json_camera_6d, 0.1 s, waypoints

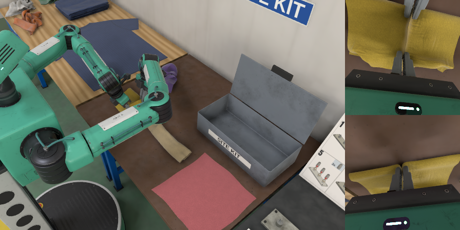R -152 -81 1475, -22 82 53, 66 53 -54, 5. L -224 -38 1433, 26 51 82, 67 52 -53, 4. Base. Camera 1012, -2 -70 -71
{"right": {"position": [-0.152, -0.081, 1.475], "rotation": [0.721, -0.233, 0.653, 0.657, 0.529, -0.536], "gripper": 0.005}, "left": {"position": [-0.224, -0.038, 1.433], "rotation": [0.700, -0.684, 0.205, 0.666, 0.522, -0.532], "gripper": 0.004}, "base": [0.000, 0.000, 0.000]}

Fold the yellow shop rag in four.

{"right": {"position": [-0.153, -0.115, 1.440], "rotation": [0.726, -0.236, 0.645, 0.652, 0.534, -0.538], "gripper": 0.006}, "left": {"position": [-0.225, -0.071, 1.398], "rotation": [0.696, -0.687, 0.208, 0.670, 0.517, -0.532], "gripper": 0.006}, "base": [0.000, 0.000, 0.000]}
